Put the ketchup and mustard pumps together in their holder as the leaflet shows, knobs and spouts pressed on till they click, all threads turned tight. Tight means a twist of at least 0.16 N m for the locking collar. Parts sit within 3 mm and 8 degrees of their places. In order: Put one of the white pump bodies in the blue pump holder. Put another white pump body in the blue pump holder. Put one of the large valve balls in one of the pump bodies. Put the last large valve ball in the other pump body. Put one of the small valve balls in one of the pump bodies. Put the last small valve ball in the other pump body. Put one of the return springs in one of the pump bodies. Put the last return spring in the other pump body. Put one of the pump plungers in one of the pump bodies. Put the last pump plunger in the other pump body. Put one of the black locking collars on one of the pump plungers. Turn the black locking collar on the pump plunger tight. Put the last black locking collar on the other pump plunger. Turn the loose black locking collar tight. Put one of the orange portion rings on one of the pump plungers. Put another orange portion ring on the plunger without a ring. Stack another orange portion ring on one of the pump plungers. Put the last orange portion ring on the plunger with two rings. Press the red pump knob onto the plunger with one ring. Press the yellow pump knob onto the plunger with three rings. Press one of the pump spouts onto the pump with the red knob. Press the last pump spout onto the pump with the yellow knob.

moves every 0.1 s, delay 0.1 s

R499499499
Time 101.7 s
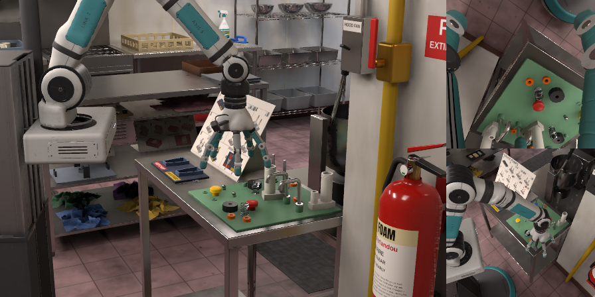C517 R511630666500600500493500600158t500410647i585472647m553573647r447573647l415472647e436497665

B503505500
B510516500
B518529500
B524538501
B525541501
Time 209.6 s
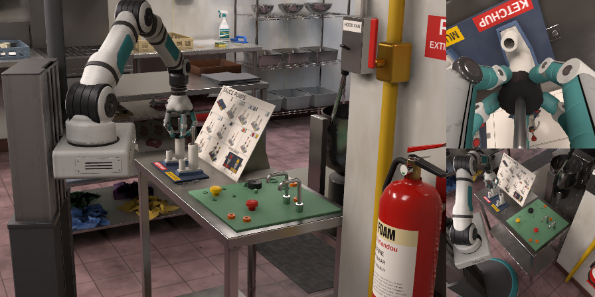C517 R461656837499600499588501548042t500471646i527491646m517523646r483525646l473491646e434541754

R499500499500553500500
R499501499500553499500
R499500498500553499500i488504495m489489493r508489494l512504495
R499500498500552500500
R500501499500552500500
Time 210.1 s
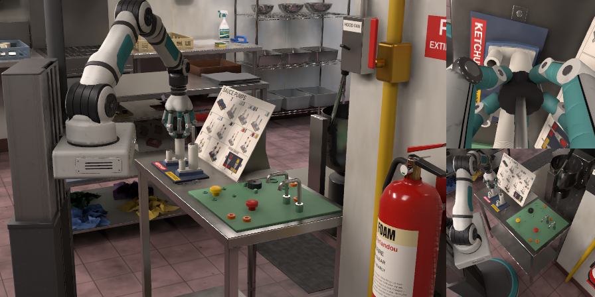C517 R461656837500600500589500455042t500471646i527492646m517523646r483525646l473492646e434541753

R499501499500553500500
R499500498500553500500
R499500498500552500500
R499501499500549500500t500508496i491503496m492491495r507491496l509503496
R499500499500534500500t500503499i497501499m497497499r502497499l503501499
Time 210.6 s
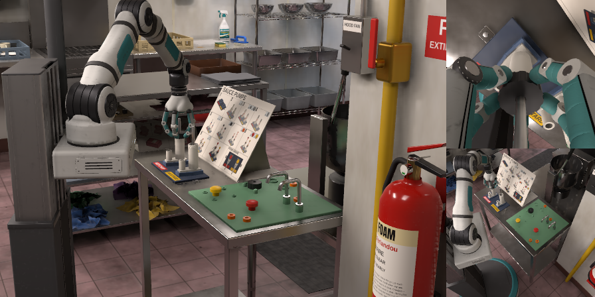C517 R462657837500600500514500401042t500472646i527492646m517524646r483525646l473491646e434541754

R499500499500516500500t500499500i501500500m500501500r500501500l499500500
hold
Rt500499500m500501500r499500500l499500500
Rt500499500i501500500r499500500
R499500498500500500500t500497500i503499500m501502500r498502500l497499500
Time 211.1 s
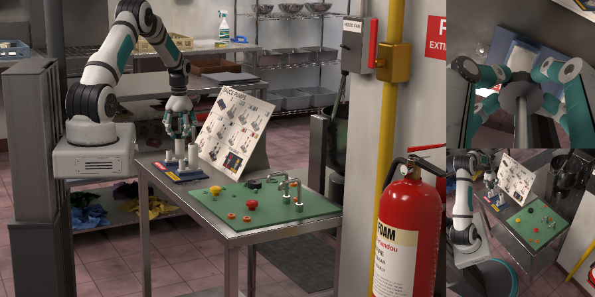C517 R462657837500600500491500400046t500470646i529491646m518525646r482526646l471491646e434541754

Rt500496500i504498500m502503500r498503500l497499500
Rt500497500
R499499499500496500500t500498500r499501500l498499500
R500499499500478500500t500499500m501501500l498499500
R500499499500458500500t500499500
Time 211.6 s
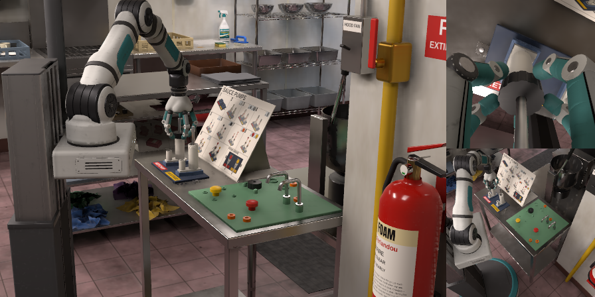C517 R461657837500600499497499400053t500466646i533490646m520528646r480529646l468490646e434541754

R500498499500449500500
R499498499501447500500
R499499499501447500500
R499499499500447500500
R500499499500447500500
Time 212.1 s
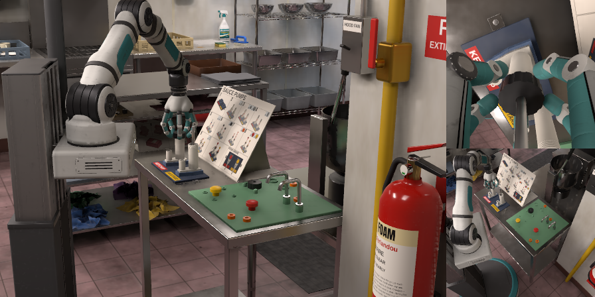C517 R461657837500600500579500438054t500465646i533490646m520529647r480529646l467490646e434541754

R500499499500447501500
R500499499500447501500
R499499499500447500500
R499499499501447500500
R499498499500447500500
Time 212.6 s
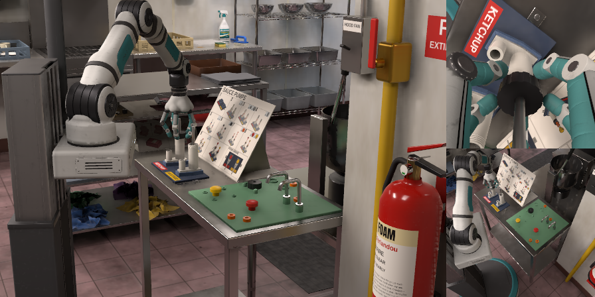C517 R461657837500600499595500531054t500465646i533490646m520529647r480529646l467490646e434541754

R500498498500447500500
R500499499500447500500
R500499499500447500500
R499499499500447500500
R499499499500447500500
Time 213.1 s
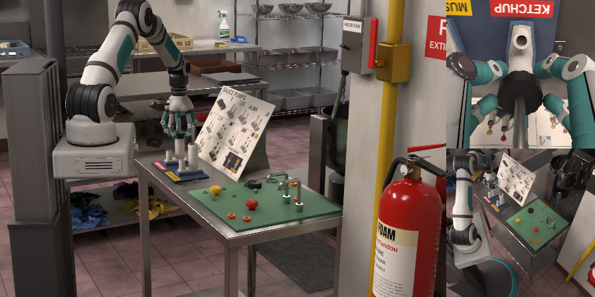C517 R462657837500600499527501596054t500465646i533490646m520529647r480529646l467490646e434541754

R499499499500447500500
R499499499500447501500
R499499498500447501500
R500499498501447500500
R500498499501447500500
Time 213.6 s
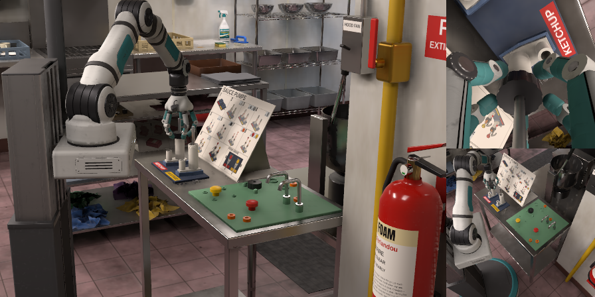C517 R461657837499600499435500576054t500465646i533490646m520529647r480529646l467490646e434541754

R500498499500447500500
R499499499500447500500
R499499499500447500500
R499499499500448500500
R500499499501447500500
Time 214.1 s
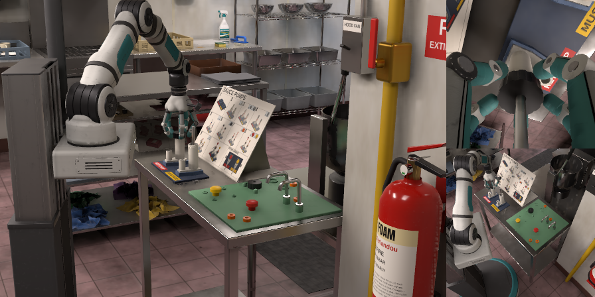C517 R461657837500600499401500488054t500465646i533490646m520529647r480529646l467490646e434541754

R500499499501447500500
R500499498500447500500i501499500r499501500
R499499499500459500500t500503500i498501500m498497500r501498500l503501500
R499499499500478500500t500505500i496501500m497496500r502497500l504501500
R499498499500492500500
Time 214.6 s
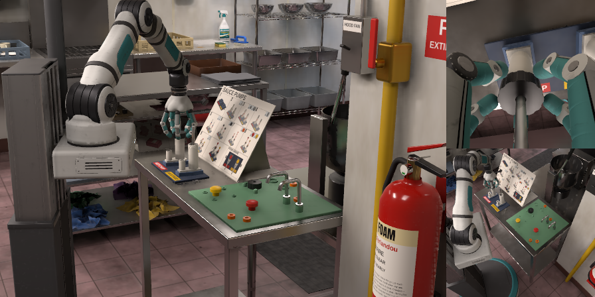C517 R461657837500600499443499418052t500466646i533489646m520528647r480528646l468490646e434541754

Rt500505500i496501500m497496500r502497500l504501500
Rt500504500i496501500m498496500r502497500l504501500
Rt500499500m500499500r502497501
Ri501500500r500499500l503501500
R499500499500514500500t500505498i495502498m496494497r503496498l505501498
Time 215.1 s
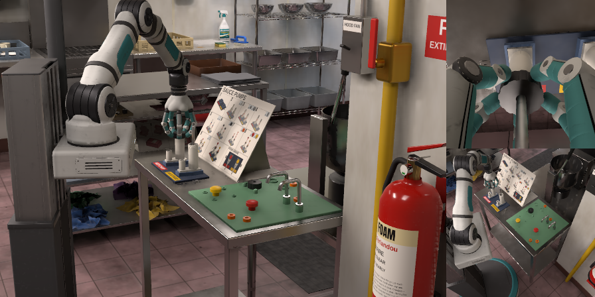C517 R461656837500600499446499416046t500469647i529490647m518525647r482525647l472491647e434541754

R500500499500535500500t500510496i489504495m492489494r506491495l511503495
R500499499500549500500t500513495i484505493m489486492r508488493l514504493
R499499499500553500500
R499499498500553499500
R499499498500553499500r508490495
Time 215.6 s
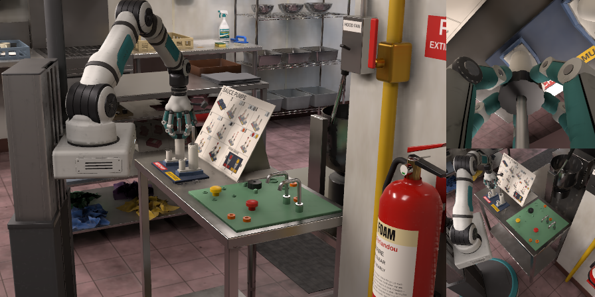C517 R462657837500600499402500482042t500471646i528491646m518523646r483523645l473492646e434541754

R499499499500553500500l513504494
R499499499500553500500
R499499499500553500500
R499499499500553500500
R499499499500553500500
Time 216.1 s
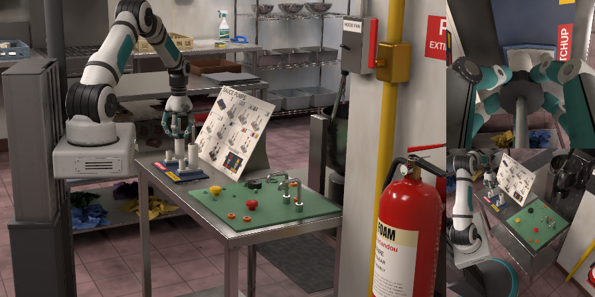C517 R462657837500600500430500571042t500471646i528491646m518523646r483523645l473492646e434541754

R499499499500553500500
R499499499500553500500
R499499499500554500500
R499499499500554500500
R499499499500553500500
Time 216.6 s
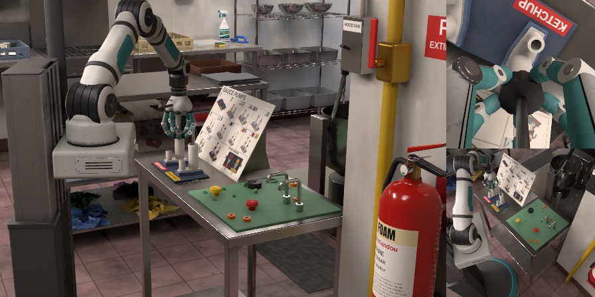C517 R461657837500600499521501598042t500471646i528491646m518523646r483523645l473492646e434541754

R500499499500553500500
R500499499500553500500
R499499499500553500500
R499499499500553500500
R500499499500553499500
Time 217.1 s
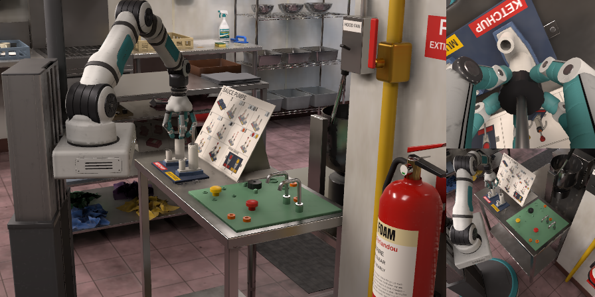C517 R461657837499600499593501538042t500471646i528491646m518523646r483523645l473492646e434541754

R500499499500553499500
R499499499500553500500
R499499499500553500500
R500499499500553500500
R500499499500553500500
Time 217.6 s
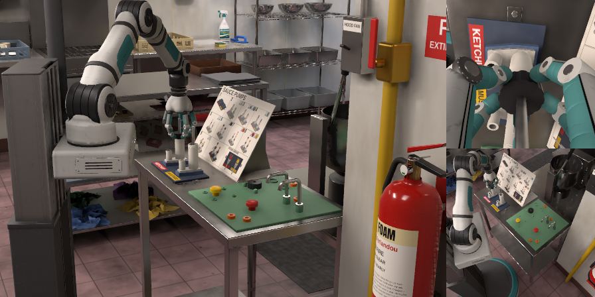C517 R461657837500600499583500444042t500471646i528491646m518523646r483523645l473492646e434542754

R500499498500553499500
R499499499500553499500
R499499499500553500500
R499499499500548500500t500508497i491503496m493492496r506494497l509503496
R500499499500530500500t500502499i498501499m498498499r501498499l502501499
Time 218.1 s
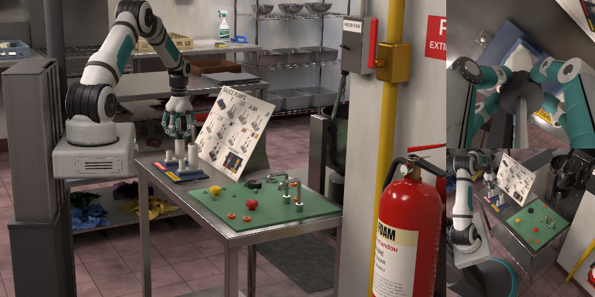C517 R461657837499600499503499400042t500471646i528491646m518524646r483524646l473492646e434542754

R499499499500513500500t500499500i501500500m500501500r499500500l499500500
Rr499500500
Rt500499500m501500500r499500500l499499500
Rt500499500i501499500m501500500r500501500
Rt500496500i503498500m502503500r498503500l497498500
R500499499500499500500i504498500l497499500
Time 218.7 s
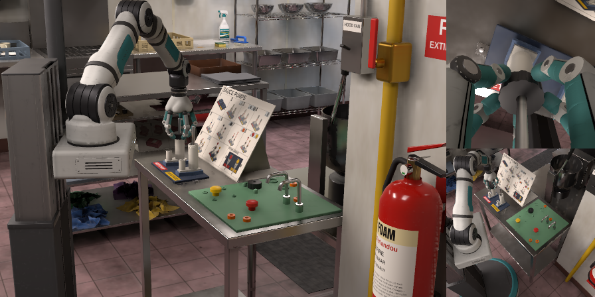C517 R461657837499600499491499400048t500469646i531490646m520526647r481526646l471491646e434542754

R500499499501483500500i502499500
R500499498501462500500t500498500i501500500l497499500
R499498498500450500500
R499499499500447500500
R499499499500447500500i501500500
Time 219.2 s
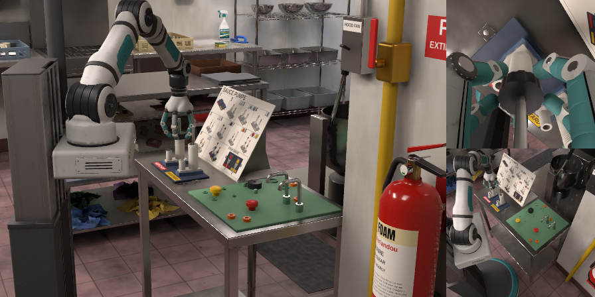C517 R461657837500600499554500416054t500465646i533489646m521528647r480528646l467490646e434541754

R500499499501447500500
R500499499501447500500
R500499499500447500500
R499499499500447500500
R499499499500447500500
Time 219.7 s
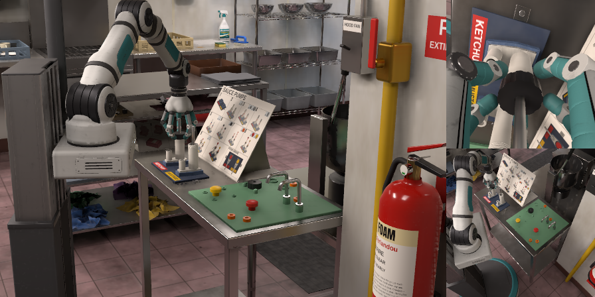C517 R462657837500600500600500498054t500465646i534489646m521528647r480528646l467490646e434541754

R499499499500447500500
R499499499500447500500
R500499499500447501500
R500499499500447501500
R500499498500447500500
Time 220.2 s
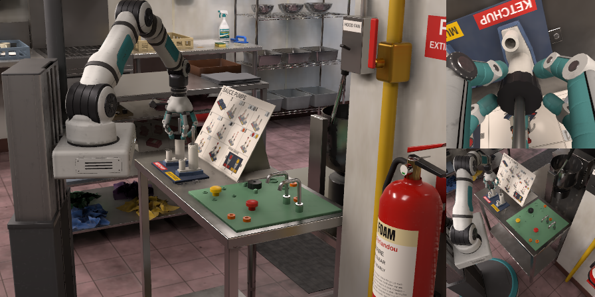C517 R462657837499600499557501582054t500465646i534489646m521528647r480528646l467490646e434542754

R499499498500447500500
R499498499501447500500
R499499499501447500500
R500499499500447500500
R500499499500447500500
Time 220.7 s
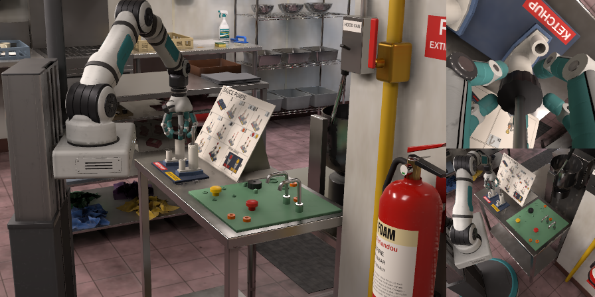C517 R461657837500600500464500593054t500465646i534489646m521528647r480528646l467490646e434541754

R499499499500447500500
R499499499500447500500
R499499499500447500500
R500499499500447500500
R500499499501447500500
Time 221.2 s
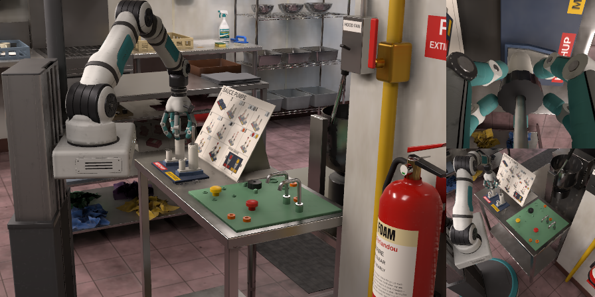C517 R462657837500600499402500522054t500465646i534489646m521528647r480528646l467490646e434542754

R499499499501447500500
R499498498500447500500
R499498499500447500500
R500499499500447500500
R500499499500456500500t500503500i498501500m498498500r501499500l502500500
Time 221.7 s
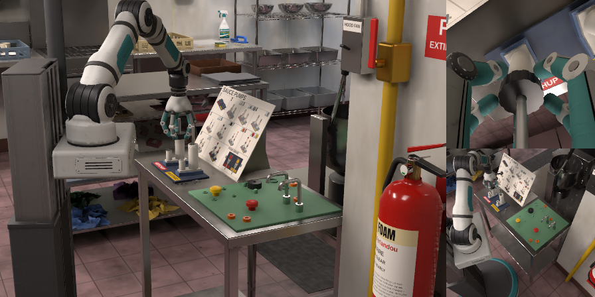C517 R461657837500600499427500431054t500465646i534489646m521528647r480528646l467490646e434541754

R499499499500474500500t500504500i496501500m497496500r502497500l504501500
R499499499500490500500t500504500m497496500
Rt500504500i496501500m497496500r502497500l504501500
Rt500504501i496501501m497496500r502497501l504501501
Rt500504500i496501500m500500499
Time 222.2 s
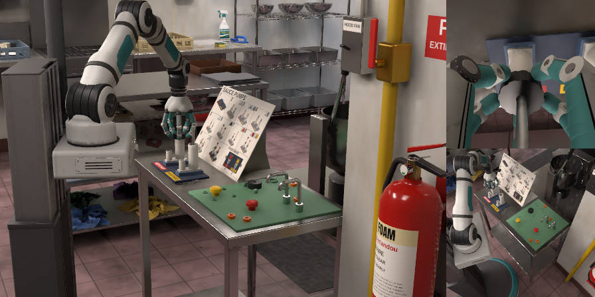C517 R461657837500600499446499416045t500470647i530490647m518525647r482525646l471491646e434542754

Rt500501499i498501499m498497498r501499499l501500499
R499500499501510500500t500505497i493502496m494492496r505494496l506502496
R499500498501530500500t500509496i487504494m490487494r508489494l512504494
R500499498500546500500t500511495i485505493m489486493r508488493l513504494
R500499499500552500500i486505494r508489494
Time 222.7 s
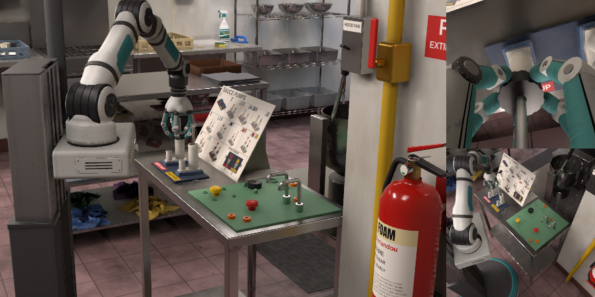C517 R461658837500600500418500442042t500471646i528490646m517523646r483523646l473491645e434541754

R499498499500553500500
R499498499500553500500m491487494
R499499499500553500500
R500499499500553500500
R499499499500553500500
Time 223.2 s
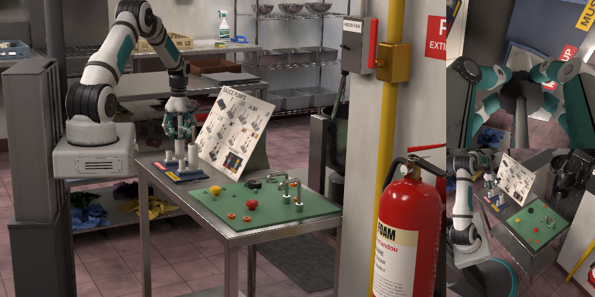C517 R462658837500600500407500535042t500471646i528491646m517523646r483523645l473491645e434541754

R499499499500553500500
R499499499500553500500
R499499499500553500500
R499499499500553500500
R499499499499553500500
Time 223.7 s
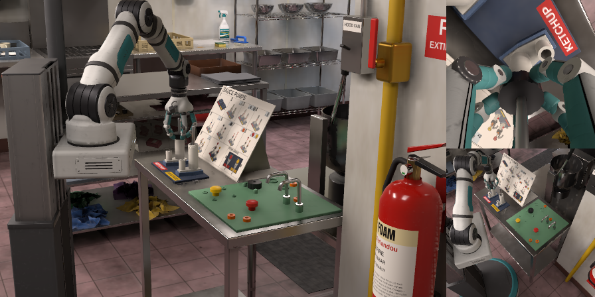C517 R462658837500600500477500597042t500471646i528491646m517523646r483523645l473491645e434541754

R499499499499553500500
R499499499500553500500
R499499498500553500500
R500499498500553500500
R500499499500553500500m490488493l511503495
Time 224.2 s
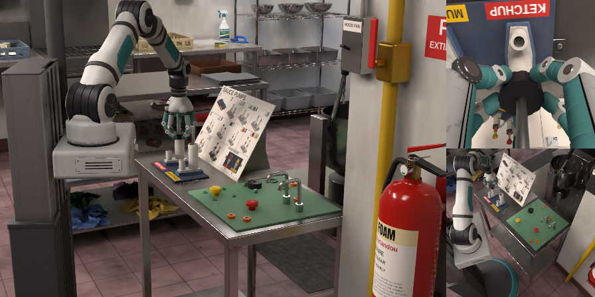C517 R461658837499600500568501573042t500471646i528491646m517523646r483523645l473491645e434542754

R499499499500553499500
R499499499500553499500
R499499499500553500500
R500499499500553500500
R500499499500553500500
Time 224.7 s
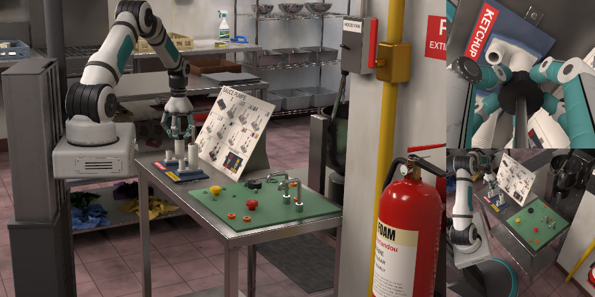C517 R461658837500600499599500485042t500471646i528491646m517523646r483523645l473491645e434542754

R499499499500553500500
R499499499500553500500
R499499499500553500500
R500499499500553500500
R500499499500553500500
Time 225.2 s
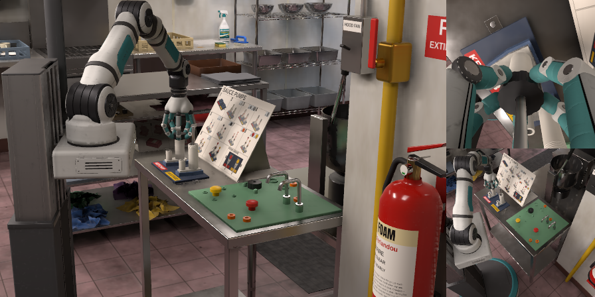C517 R461658837500600499543500410042t500471646i528491646m517523646r483523645l473491645e434542754

R499499499500550500500t500508497i490504496m493491496r507492496l509503497
R499499499500534499500t500503499i496501499m497497499r502497499l503501499
R499498499500516499500t500499500i501500500m500501500r499500500l499500500
R499499499500505500500
R500499499t500499500i501500500m500500499r500500499
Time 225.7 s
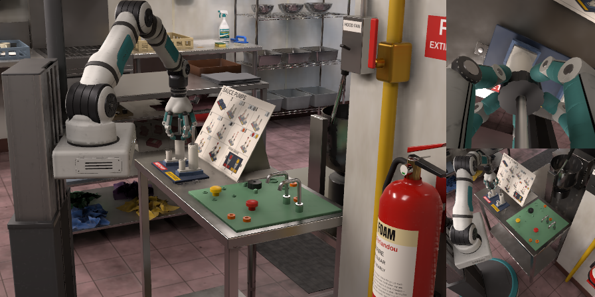C517 R461658837500600499492499400045t500470646i530490646m518525647r482525646l472491646e434542754

Rt500499500i501500500m500500499r500501500l499499500
Rt500497500i503499500m502502500r499502500l497499500
Rt500496500m502503500r498503500l497498500
R499499499501486500500t500498500i502499500m502502500l498499500
R499499499501465500500t500499500m501502500
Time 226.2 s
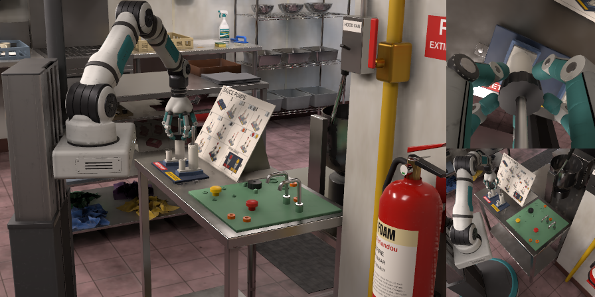C517 R461658837500600500500500400052t500466646i532490646m520527646r480527646l469489646e434542754

R499499499500452500500t500499500i501500500m501501500l498500500
R500499499500448500500i501500500
R500499499500447500500r500501501l498500501
R500499498500447500500
R499499498500447500500
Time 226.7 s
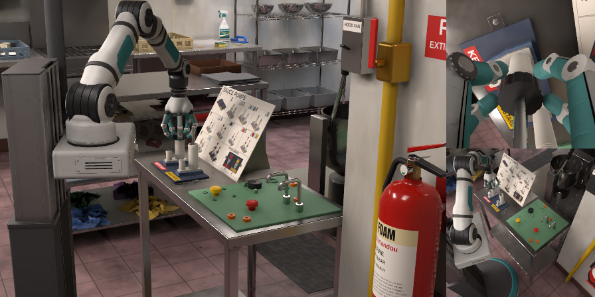C517 R462658837500600499580500440054t500465646i533489646m521528646r479529647l467489647e434542754

R499499499500447501500
R499498499500447501500
R500499499500447500500
R500499499501447500500
R499499499501447500500
